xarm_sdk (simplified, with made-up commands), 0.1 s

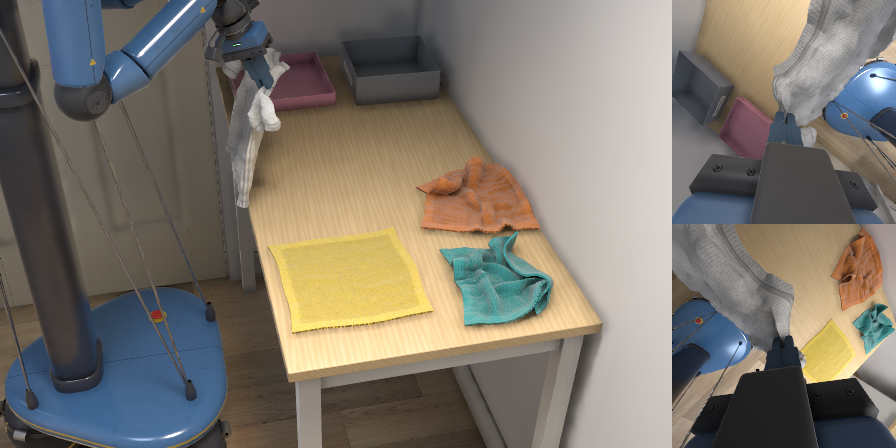R 383 -77 272, 38 0 -93, 81 -48 33, 4. L 382 109 272, 37 0 -93, -85 -39 -34, 3. Base. Camera 200 -1659 1093, 16 79 -60, 98 -21 0
right.set_servo_cartesian([383.4, -76.9, 272.3, 160.5, -10.5, 63.0])
right.set_gripper_position(38)
left.set_servo_cartesian([382.5, 108.6, 272.0, -159.8, -8.4, -68.4])
left.set_gripper_position(31)
base.move(0.0, 0.0, 0.0)

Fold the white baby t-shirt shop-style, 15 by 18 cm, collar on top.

right.set_servo_cartesian([389.5, -77.1, 267.0, 160.5, -10.4, 63.1])
right.set_gripper_position(50)
left.set_servo_cartesian([388.6, 108.3, 266.7, -159.8, -8.4, -68.3])
left.set_gripper_position(45)
base.move(-0.1, 0.0, 0.0)
